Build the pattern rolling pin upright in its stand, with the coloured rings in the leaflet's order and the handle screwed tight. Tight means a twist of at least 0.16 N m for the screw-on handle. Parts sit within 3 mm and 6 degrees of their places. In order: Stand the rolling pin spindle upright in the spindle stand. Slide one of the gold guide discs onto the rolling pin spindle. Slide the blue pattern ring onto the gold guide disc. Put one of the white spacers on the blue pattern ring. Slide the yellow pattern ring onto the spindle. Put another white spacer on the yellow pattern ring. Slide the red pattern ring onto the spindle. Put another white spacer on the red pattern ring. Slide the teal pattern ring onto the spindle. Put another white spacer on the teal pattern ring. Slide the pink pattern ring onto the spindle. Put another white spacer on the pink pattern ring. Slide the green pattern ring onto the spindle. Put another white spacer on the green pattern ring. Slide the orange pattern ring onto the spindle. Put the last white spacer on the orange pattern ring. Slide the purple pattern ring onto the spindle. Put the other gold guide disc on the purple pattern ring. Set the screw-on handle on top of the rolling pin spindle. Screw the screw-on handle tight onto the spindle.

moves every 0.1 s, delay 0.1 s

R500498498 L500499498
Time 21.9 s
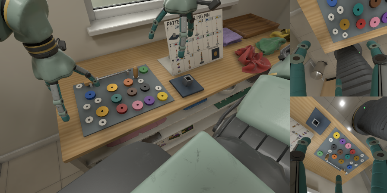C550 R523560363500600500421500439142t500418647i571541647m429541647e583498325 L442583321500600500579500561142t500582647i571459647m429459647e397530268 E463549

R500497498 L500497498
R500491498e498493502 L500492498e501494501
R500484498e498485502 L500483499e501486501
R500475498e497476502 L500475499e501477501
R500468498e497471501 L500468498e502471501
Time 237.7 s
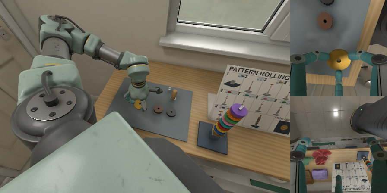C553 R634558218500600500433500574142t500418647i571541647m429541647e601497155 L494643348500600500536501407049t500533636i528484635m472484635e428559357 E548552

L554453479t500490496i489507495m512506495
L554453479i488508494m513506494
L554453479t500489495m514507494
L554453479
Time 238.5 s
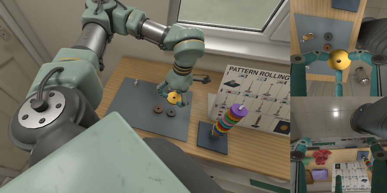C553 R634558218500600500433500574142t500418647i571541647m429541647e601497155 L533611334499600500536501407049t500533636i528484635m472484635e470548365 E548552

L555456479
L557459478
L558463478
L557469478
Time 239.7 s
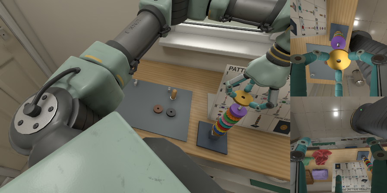C553 R633559218500600500433500574142t500418647i571541647m429541647e600497155 L578591318499600500536501407049t500533636i528484635m472484635e515533349 E548552

hold
hold
hold
hold
hold
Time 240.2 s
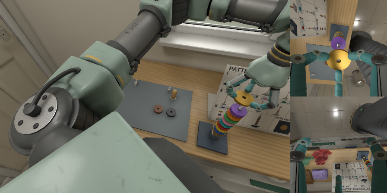C553 R633558218500600500433500574142t500418647i571541647m429541647e600497155 L578591318499600500536500407049t500533636i528484635m472484635e515533349 E548552

hold
L497499501
hold
hold
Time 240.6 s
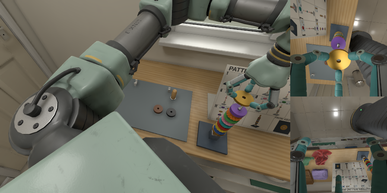C553 R633559218500600500433500574142t500418647i571541647m429541647e600497155 L578591318500600500536500407049t500533636i528484635m472484635e515533349 E548552

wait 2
L502502499
L506507498
L510513498t500488494i489510494m514506494
L512517498
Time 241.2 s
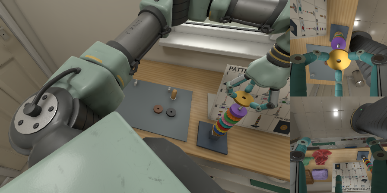C553 R633558218500600500433500574142t500418647i571541647m429541647e600497155 L579592318500600500536500407049t500533636i528484635m472484635e516535349 E548552

L510519498
L506519499
L502519499
L499518500
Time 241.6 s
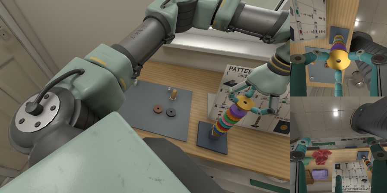C553 R633559218500600500433500574142t500418647i571541647m429541647e600497155 L582598317499600500536500407049t500533636i529484635m472483635e519538347 E548552

L498517500
L498514500t500491496i491508496m510505496
L498509500t500497499i497503499m503502499
Lt500501501i501500501m499500501
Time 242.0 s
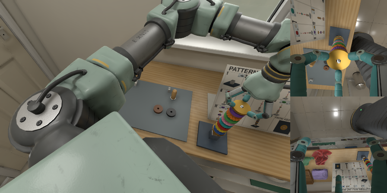C553 R633558218500600500433500574142t500418647i571541647m429541647e600497155 L583605317499600500536500407049t500533636i529484635m472483635e519542348 E548552

Lt500503503i502499503m498499503
Li503498504m497498504
Lt500503503i502498503
Lt500502501i501499501m498499501
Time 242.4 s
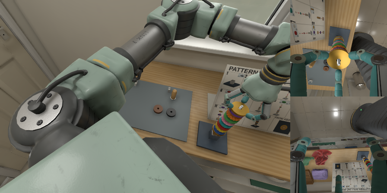C553 R633559218500600500433500574142t500418647i571541647m429541647e600497155 L583605317499600500536501407056t500536639i532482639m469482639e519543348 E548552

Li501499500
Lm499500500
Lm499500500
hold
hold
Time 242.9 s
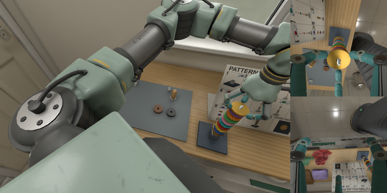C553 R633559218500600500433500574142t500418647i571541647m429541647e600497155 L583605317500600500536500407058t500537639i532481639m468482639e519543348 E548552

L497493500
L494488502
L484483508
L473484514
L461488521
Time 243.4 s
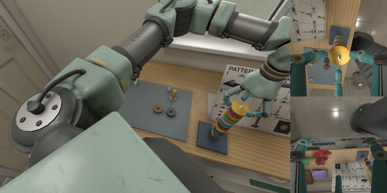C553 R633559218500600500433500574142t500418647i571541647m429541647e600497155 L580602319500600501536501407059t500537639i532481639m468482639e518541349 E548552

L455493526500499500500t500498498i496502495m503502495
L457499526500495500500t500495493i496502494m504502494
L463505525500489500500i496502495m504502495
L469512524500484500500i498501497
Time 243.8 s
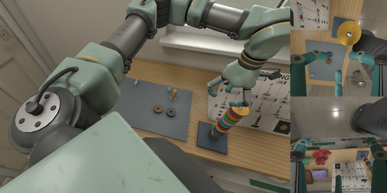C553 R633558218500600500433500574142t500418647i571541647m429541647e600497155 L566600327500600501541500409049t500533634i528483634m472484634e502539357 E548552

L472518525500480501500m501501499e471521514
L473521526500478501500t500499500e470521513
L474523527500476500500t500500503i498502499m503502499
L475523528500476500500t500497501i493504497m507504497
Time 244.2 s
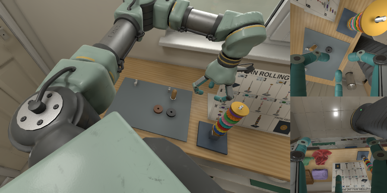C553 R633559218500600500433500574142t500418647i571541647m429541647e600497155 L557607336500600500561501421047t500532633i527484632m473485633e492545362 E548552

L476523528500476500500t500499500i500501500m501500500
L478522528500477500500t500499498i502499501m498499501
L480522528500477500500
L481523530500477500500
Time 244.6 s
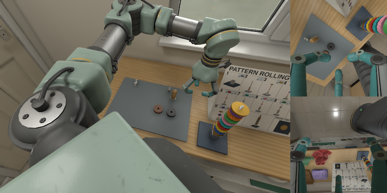C553 R633558218500600500433500574142t500418647i571541647m429541647e600497155 L550615345499600500580500440045t500531633i526485632m474485633e483551364 E548552

L482524532500476500500
L483525534500476500500
L485525536501476500500
L487525537501477499500
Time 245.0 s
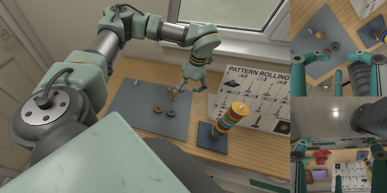C553 R633558218500600500433500574142t500418647i571541647m429541647e600497155 L545623356499600499593500464046t500531632i527485632m473485633e475557365 E548552

L489525537501477500500
L492524535500477499500
L493523534500477500500
L495522529501478500500
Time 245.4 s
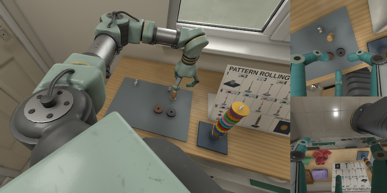C553 R633558218500600500433500574142t500418647i571541647m429541647e601497155 L542632368500600499600500490046t500531632i527485632m473485633e472562365 E548552

L495521525501480500500
L497523519501486500500
L497524516501491499500
L498523511
